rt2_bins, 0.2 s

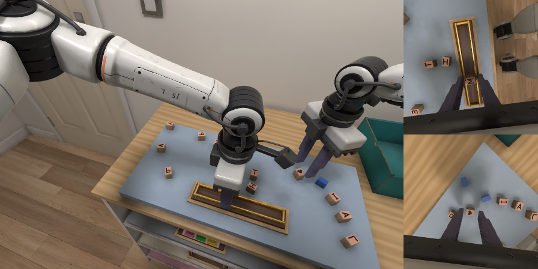R 520 -178 77, 0 0 -100, -90 -43 0, 38. L 395 11 64, 0 -1 -100, -99 10 0, 38. Base. Camera 149 19 511, 69 16 -71, 23 -97 0

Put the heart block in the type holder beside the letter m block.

0 128 128 122 127 128 125 179 128 128 135 128 128 128 179 128 128 128
